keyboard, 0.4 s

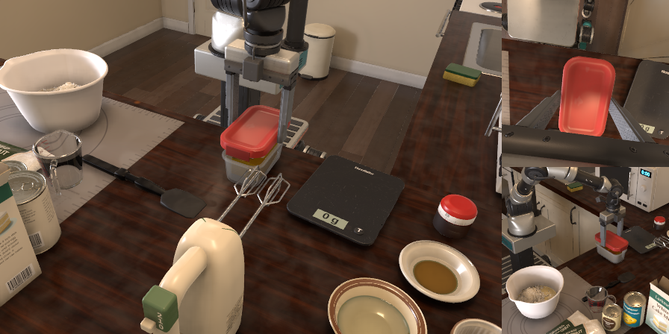R 35 460 738, 0 100 0, 90 0 -44, 97. Camera 557, 3 60 80, 100 -5 0

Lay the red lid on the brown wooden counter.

> a25 w13 x6
